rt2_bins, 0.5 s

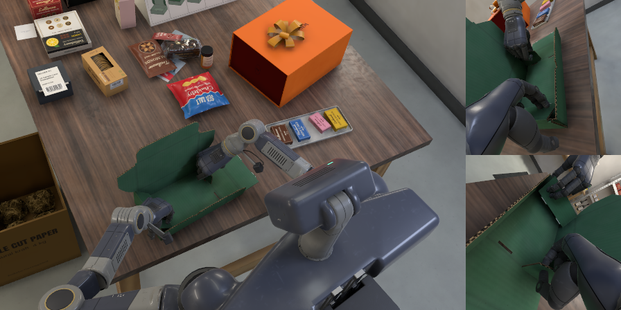R 533 -128 32, 29 4 -95, 0 100 4, 0, tips 16 37 105, 19 51 107, 7 45 62, -10 43 56, -22 42 51. L 448 93 58, 1 -3 -100, -38 92 -3, 52, tips 13 -4 124, 23 -68 125, 7 -76 128, -10 -40 66, -22 -39 60. Base. Camera -178 476 1496, 41 -41 -82, -60 -80 10

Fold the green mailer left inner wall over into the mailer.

0 128 128 128 128 128 128 255 128 128 128 128 128 128 128 128 128 128 128 128 128 128 128 152 129 128 122 124 66 119 128 128 128 128 128 128 128 128 128 128 128 128 128 128 128 128 128 128
